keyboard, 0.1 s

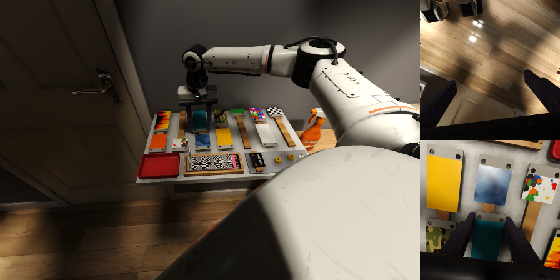R -39 437 496, 0 100 0, -100 0 -9, 55. L -404 207 16, 0 100 0, -76 0 -65, 128. Base. Head -40 46. Camera 462, 0 72 70, 100 0 0

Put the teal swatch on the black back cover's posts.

R> r8 x11
